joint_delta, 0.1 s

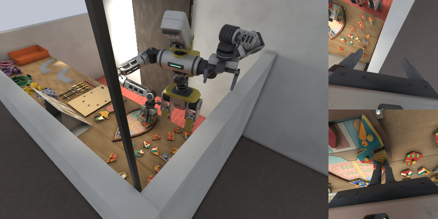R joints 76 31 -111 123 -133 78 -73, 347 -92 65, 29 -3 -96, 9 100 0, 11. L joints -13 138 35 80 136 -108 19, 377 339 539, 0 0 -100, 0 100 0, 110. Torso joints 469. Base. Camera 1062 454 960, -65 -37 -66, -49 87 -1

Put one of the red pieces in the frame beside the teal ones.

R497500498497497497499489 B500500500
